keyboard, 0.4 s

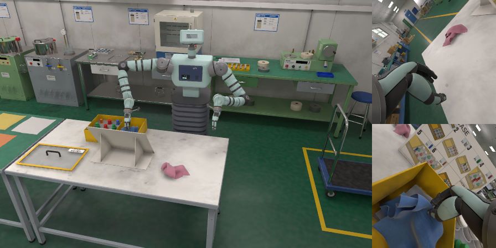R -443 1142 1903, 1 100 0, -17 0 -99, 0, tips 12 35 103, 18 47 104, 2 48 104. L 213 1060 1785, 0 100 0, 17 0 98, 40, tips 12 -13 104, 18 -66 105, 3 -66 105. Base. Camera 1232, 0 50 87, 100 -1 0

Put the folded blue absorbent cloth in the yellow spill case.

R> a3 f20 s20
